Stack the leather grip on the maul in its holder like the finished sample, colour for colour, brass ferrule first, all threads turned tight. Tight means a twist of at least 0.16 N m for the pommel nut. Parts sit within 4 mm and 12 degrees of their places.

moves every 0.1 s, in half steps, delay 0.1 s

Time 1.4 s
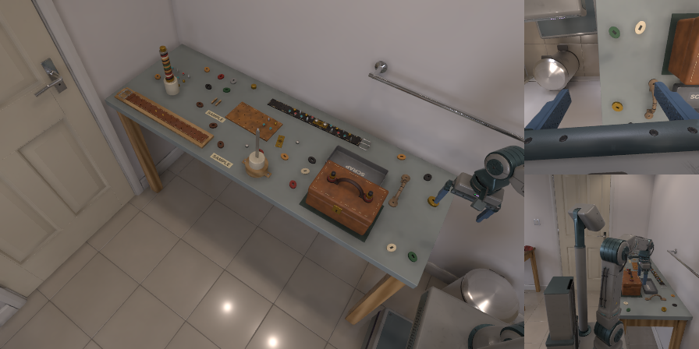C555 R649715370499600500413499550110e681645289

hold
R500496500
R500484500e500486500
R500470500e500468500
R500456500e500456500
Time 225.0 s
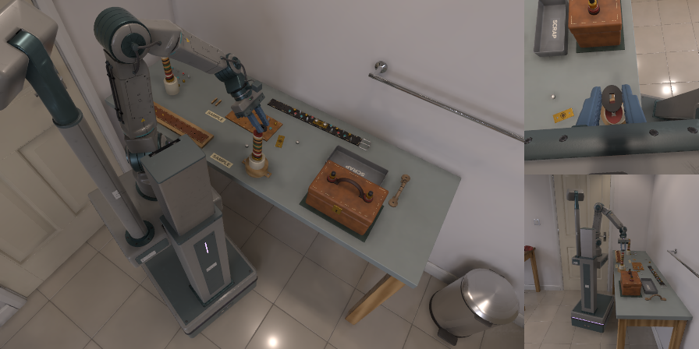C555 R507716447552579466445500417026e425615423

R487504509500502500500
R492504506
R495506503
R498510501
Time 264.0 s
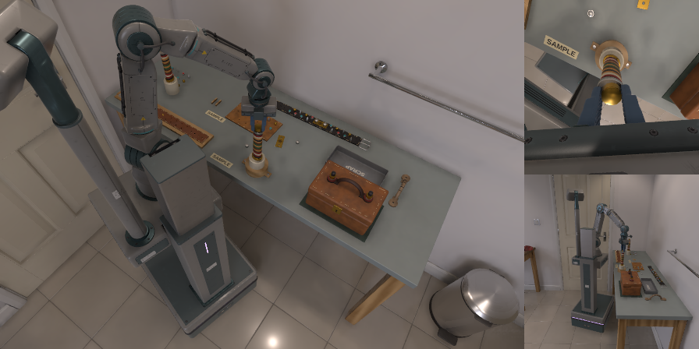C555 R503720450500600500599500488024e431616427

R499502502500616500500
R500502500500608500500e502498501
R500502500500570500500
R500502500500530500500
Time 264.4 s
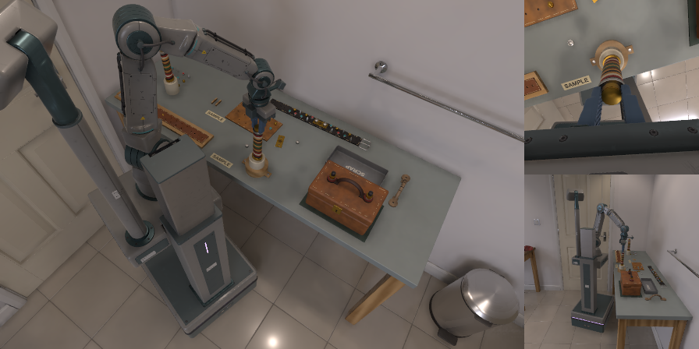C555 R503720451500600500562500422024e431616428

hold
hold
R500500500500498500511
R500498500500492500500
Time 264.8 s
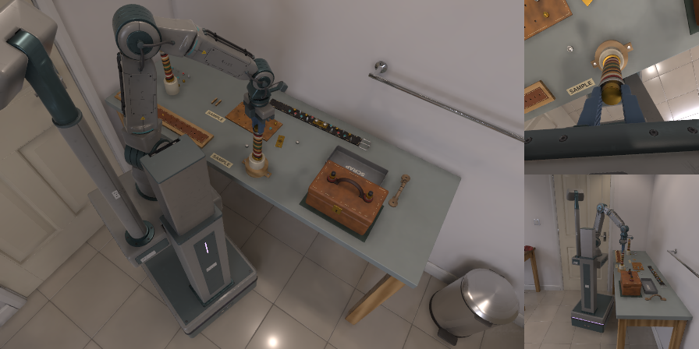C555 R503720451500600500557500418030e431616428

R500498500500456500500
R500498500500416500500
R500500500499394502500
R500500500499390502500
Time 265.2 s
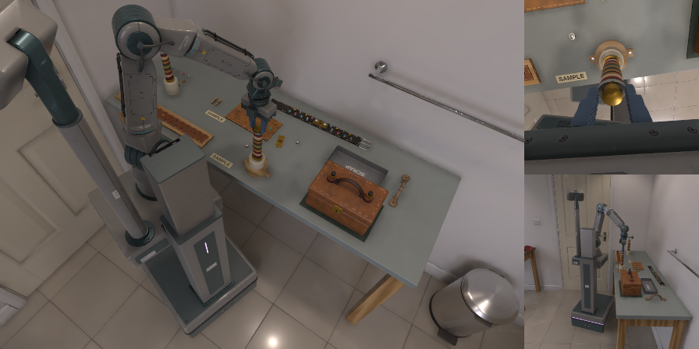C555 R503720451500600500584500446035e431616427

R500500500499388502500
R500500500502388501500
R500500500502390501500
R500500500499390502500
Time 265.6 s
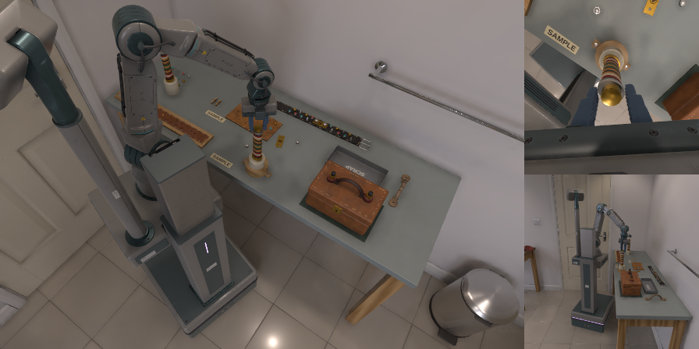C555 R503720451500600500598500522035e432616427

R500500500499388502500
R500500500499388502500
R500500500500390500500
R500500500500390500500
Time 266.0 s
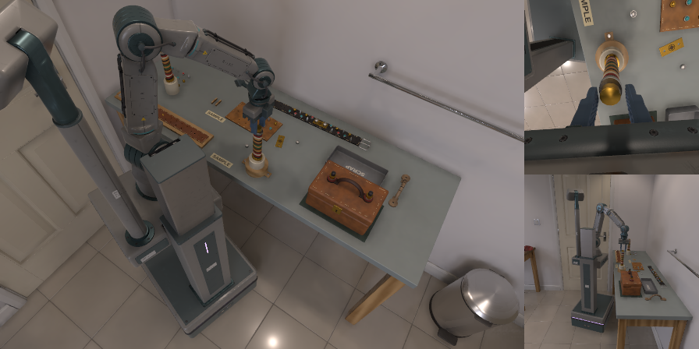C555 R503720451500600500554500584035e432616426

R500500500501390502500
R500500500501390502500
R500500500500390500500
R500500500500388500500
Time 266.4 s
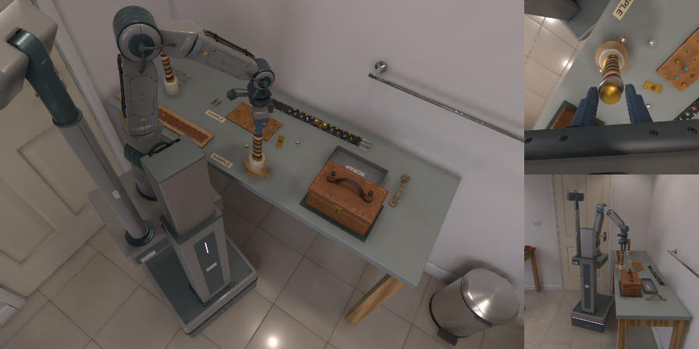C555 R503720451500600500479500598035e432616426

R500500500499388502500
R500500500499390502500
R499500502500390500500
R500500500500390500500
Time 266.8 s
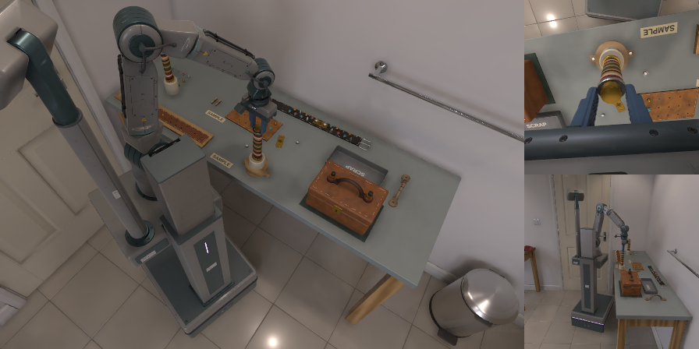C555 R503720451500600500416500554035e432616425

R500500500499390502500
R500500500499388502500
R500500500502388501500
R501500498502390501500
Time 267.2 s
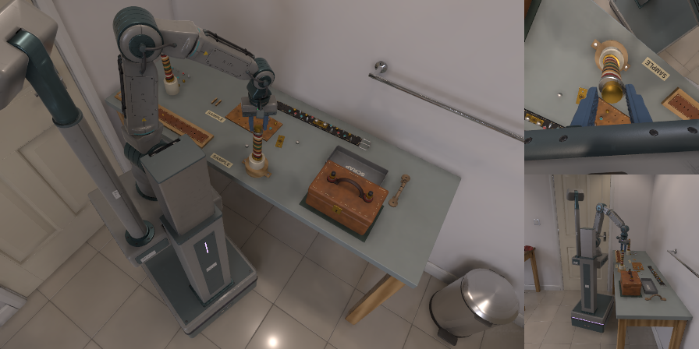C555 R503720451500600500402500478035e433616425

R500500500500390500500
R500500500499390502500
R500500500499388502500
R500500500500396500500
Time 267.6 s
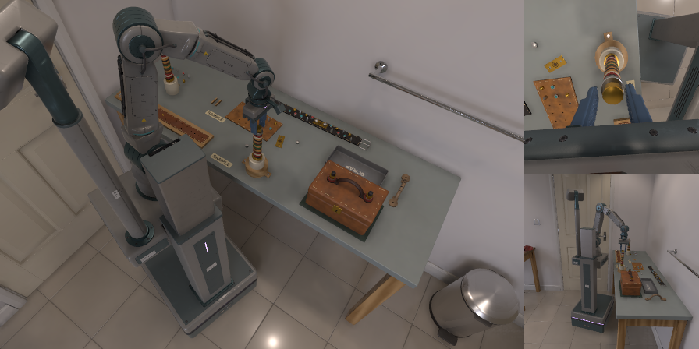C555 R503720451500600500446500416035e433616425

R500500500500432500500
hold
hold
R499500502500500500479
